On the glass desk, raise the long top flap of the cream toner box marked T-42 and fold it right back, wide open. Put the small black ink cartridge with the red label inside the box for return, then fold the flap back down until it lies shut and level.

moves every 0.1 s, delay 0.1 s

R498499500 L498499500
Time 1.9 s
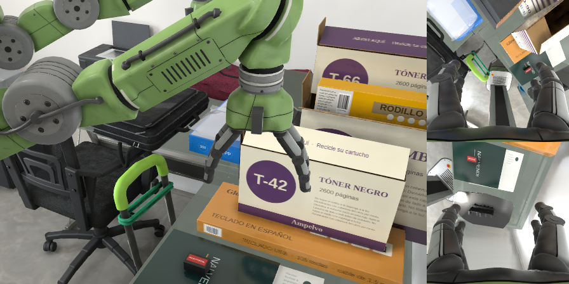C532 R513595375503600503598498482126t518426647i518574647m482574647r482426647e439562372 L492595504507600498546495411126t518574647i518426647m482426647r482574647e417555483

R500500509499488498500 L498499502
R503500523497470496500 L497499506500499500500
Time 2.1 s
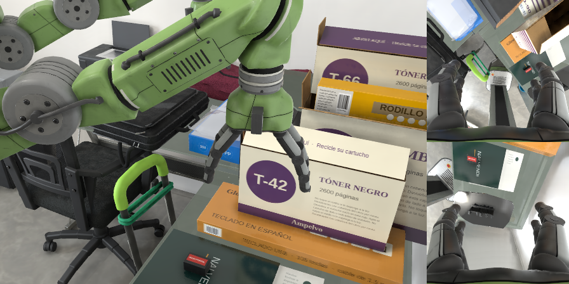C532 R513595376504600502599497488126t518426647i518574647m482574647r482426647e439562373 L492595505507600498546495411126t518574647i518426647m482426647r482574647e417555483

R505501534495458494500e502501509 L495500509500498500500e502505505
R506500536494455494500 L495500510500498500500e502506505
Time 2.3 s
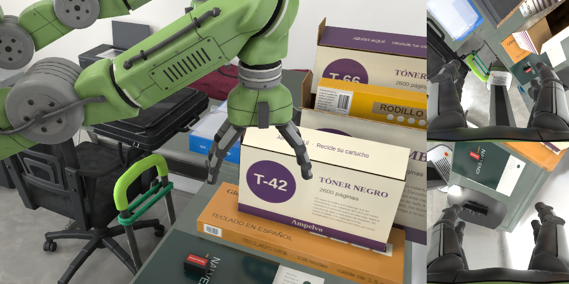C532 R514595383507600501598493518126t518426647i518574647m482574647r482426647e439563376 L492595506507600498547495412126t518574647i518426647m482426647r482574647e417556484

R506500537494454494500 L495500510500498500500
R506500536493454494500 L495499509500498500500
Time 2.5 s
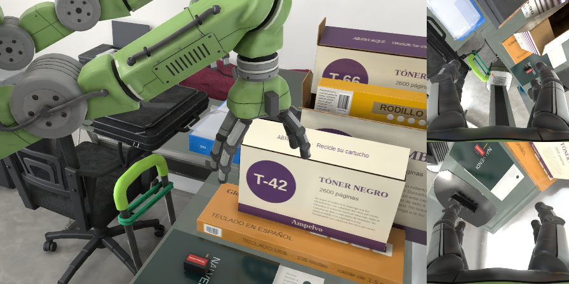C532 R516596391511599499586491550126t518426647i518574647m482574647r482426647e438563379 L491595508507600498548495412126t518574647i518426647m482426647r482574647e417557485

R505501534492454494500 L495499508500498500500
R505501534491455495500 L495499508500498500500
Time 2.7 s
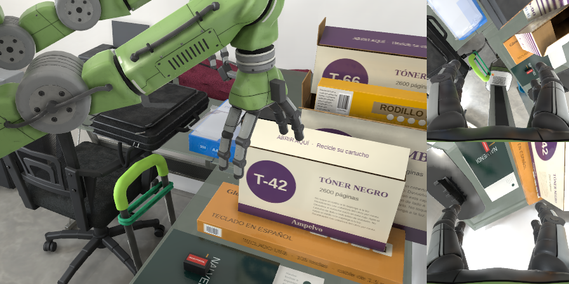C532 R518596400517599497558492581126t518426647i518574647m482574647r482426647e438563382 L490595511507600498550495413126t518574647i518426647m482426647r482574647e417557485

R506501534490455495500 L495499508500498500500
R506501535489455495500 L495500508500498500500
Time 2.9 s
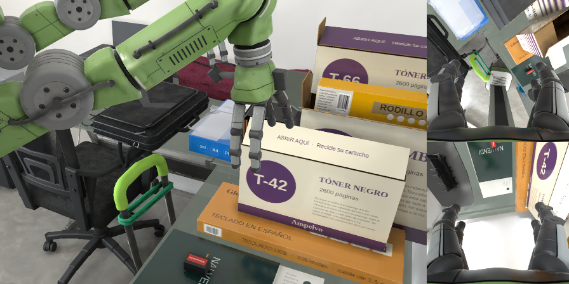C532 R519596405520598496536496593126t518426647i518574647m482574647r482426647e438563386 L490595512507600498551495414126t518574647i518426647m482426647r482574647e416557486

R505502535488455496500 L496500508
R505502535487456496500 L496499508500498499500
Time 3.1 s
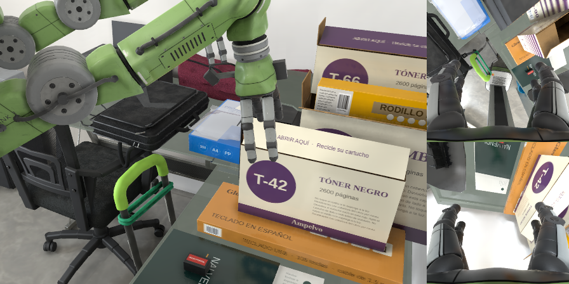C532 R521597412524597495504505600126t518426647i518574647m482574647r482426647e438563389 L489595514507600498552495415126t518574647i518426647m482426647r482574647e416557487

R505502534486456496500 L495499508
R505502534485456497500 L494499508500498500500
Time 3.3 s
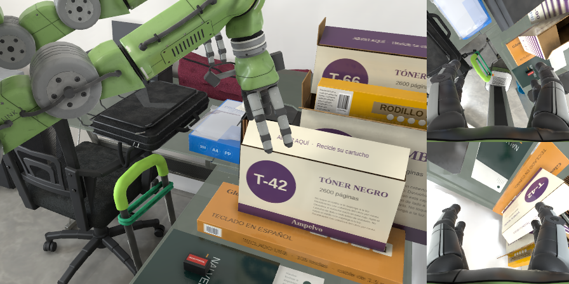C532 R523597420528596493473515595126t518426647i518574647m482574647r482426647e438562392 L488595516508600498553494415126t518574647i518426647m482426647r482574647e416557488

R505503534484456497500 L495499508500498500500
R505503534483457497500 L495499508500498500500
